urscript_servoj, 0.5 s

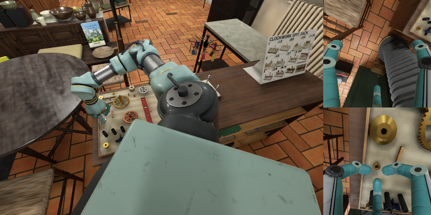R joints 70 54 -93 96 -129 86 3, 479 -334 38, 0 0 -100, -96 -28 0, 25, tips 0 -21 133, 17 10 133, -17 10 133. L joints 112 20 -93 91 -107 115 -57, 488 57 375, 0 0 -100, 0 -100 0, 142, tips 0 82 147, 71 -41 147, -71 -41 147. Torso joints 385. Base. Head -71 53. Camera 51 -72 652, 19 -57 -80, -95 -33 0
servoj([1.2232, 0.9425, -1.6178, 1.6676, -2.2577, 1.5007, 0.0508]) # right
rq_move(210) # right
set_thumb([0.000, -0.021, 0.133]) # right
set_index([0.017, 0.010, 0.133]) # right
set_middle([-0.017, 0.010, 0.133]) # right
servoj([1.9615, 0.3427, -1.6253, 1.5896, -1.8725, 2.0122, -0.9884]) # left
rq_move(0) # left
set_thumb([0.000, 0.082, 0.147]) # left
set_index([0.071, -0.041, 0.147]) # left
set_middle([-0.071, -0.041, 0.147]) # left
set_torso([0.385])
set_base([0.000, 0.000, 0.0000])
set_head([-1.2390, 0.9249])

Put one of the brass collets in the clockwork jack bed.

servoj([1.1731, 0.9165, -1.6161, 1.6182, -2.2638, 1.4508, 0.0561]) # right
rq_move(211) # right
set_index([0.018, 0.010, 0.132]) # right
set_base([0.000, 0.000, 0.0001])
